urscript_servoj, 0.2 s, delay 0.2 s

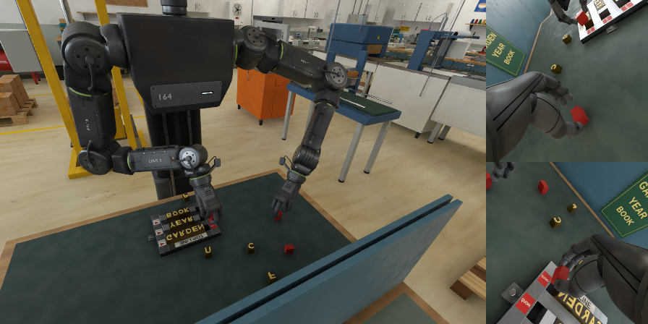R joints -13 13 -55 120 -25 -81 48, 257 12 929, -11 0 -99, 99 13 -11, 19, tips 12 23 104, 21 53 105, 6 55 105, -9 36 47, -18 35 42. L joints 44 72 -101 111 75 -13 -33, 304 241 907, 0 -1 -100, -40 92 0, 38, tips 13 -14 104, 20 -64 105, 5 -65 106, -8 -33 55, -18 -33 50. Torso joints 923. Base. Camera 751 -171 1474, -73 42 -54, 46 88 5
servoj([-0.2204, 0.2242, -0.9649, 2.0902, -0.4424, -1.4116, 0.8353]) # right
rq_move(194) # right
set_thumb([0.012, 0.023, 0.104]) # right
set_index([0.021, 0.053, 0.105]) # right
set_middle([0.006, 0.055, 0.105]) # right
set_ring([-0.009, 0.036, 0.047]) # right
set_little([-0.018, 0.035, 0.042]) # right
servoj([0.7731, 1.2609, -1.7664, 1.9457, 1.3012, -0.2202, -0.5743]) # left
rq_move(136) # left
set_thumb([0.013, -0.014, 0.104]) # left
set_index([0.020, -0.064, 0.105]) # left
set_middle([0.005, -0.065, 0.106]) # left
set_ring([-0.008, -0.033, 0.055]) # left
set_little([-0.018, -0.033, 0.050]) # left
set_torso([0.923])
set_base([0.000, 0.000, 0.0000])

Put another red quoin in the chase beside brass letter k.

servoj([-0.3160, 0.1740, -0.8988, 2.0835, -0.5446, -1.4157, 0.8749]) # right
rq_move(241) # right
set_thumb([0.014, 0.038, 0.100]) # right
set_index([0.019, 0.045, 0.103]) # right
set_middle([0.005, 0.049, 0.102]) # right
servoj([0.7730, 1.2602, -1.7657, 1.9453, 1.2996, -0.2204, -0.5727]) # left
rq_move(135) # left
set_middle([0.005, -0.064, 0.105]) # left
set_ring([-0.009, -0.033, 0.055]) # left
set_base([0.000, 0.000, -0.0002])
